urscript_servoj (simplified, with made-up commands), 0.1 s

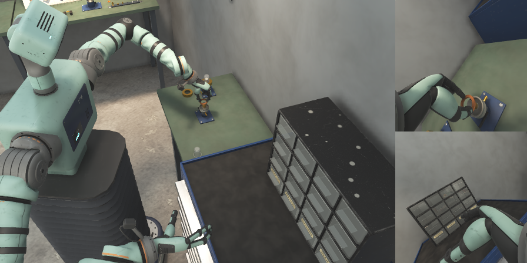R joints 0 65 5 118 -99 24 -123, 475 -298 304, 36 91 -20, 93 -37 3, 81, tips 13 -10 103, 18 89 104, 3 90 105. L joints 19 87 -36 114 60 -54 73, 437 417 104, 0 0 -100, -99 -15 1, 12, tips 13 -22 104, 13 -55 105, 6 -38 53. Torso joints 304. Base. Camera 564 -721 1069, -10 69 -71, 99 10 -4
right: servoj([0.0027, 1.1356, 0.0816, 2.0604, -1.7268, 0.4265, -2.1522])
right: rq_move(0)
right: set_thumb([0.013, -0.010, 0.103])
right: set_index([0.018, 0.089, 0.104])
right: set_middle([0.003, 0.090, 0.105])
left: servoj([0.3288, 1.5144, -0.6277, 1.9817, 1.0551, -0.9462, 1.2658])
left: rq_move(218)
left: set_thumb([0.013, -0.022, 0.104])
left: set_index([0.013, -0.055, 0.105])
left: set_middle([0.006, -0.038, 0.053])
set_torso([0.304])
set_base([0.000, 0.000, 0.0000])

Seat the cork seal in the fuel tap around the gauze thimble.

left: servoj([0.3107, 1.5108, -0.6233, 1.9647, 1.0441, -0.8961, 1.2505])
left: rq_move(255)
left: set_thumb([0.014, -0.030, 0.102])
left: set_index([0.014, -0.047, 0.103])
set_base([0.000, 0.000, 0.0002])
